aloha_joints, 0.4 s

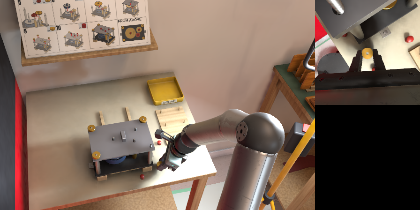R joints 59 34 31 121 15 24 -90, 468 -177 29, 29 27 -92, 68 -73 1, 24. Torso joints 532. Base. Camera -40 268 1100, 52 -41 -74, -56 -82 6
[1.029, 0.599, 0.539, 2.104, 0.254, 0.416, -1.567, 0.22, 0.532, 0.000, 0.000, 0.000]

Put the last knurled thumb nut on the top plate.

[1.094, 0.593, 0.609, 1.897, 0.072, 0.830, -1.852, 0.00, 0.532, 0.000, 0.000, 0.000]
